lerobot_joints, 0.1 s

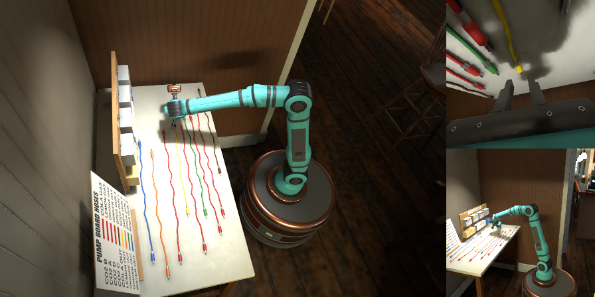R joints 23 13 101 -44 62 95, 687 -408 53, -9 -63 -77, 99 -13 0, 28. Camera 908 649 1229, -28 -52 -81, -94 31 12
{"j1.pos": 22.5, "j2.pos": 12.8, "j3.pos": 101.0, "j4.pos": -43.8, "j5.pos": 62.5, "j6.pos": 94.9, "grip.pos": 25}

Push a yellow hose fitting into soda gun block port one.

{"j1.pos": 20.5, "j2.pos": 13.7, "j3.pos": 104.6, "j4.pos": -55.8, "j5.pos": 62.4, "j6.pos": 104.6, "grip.pos": 25}
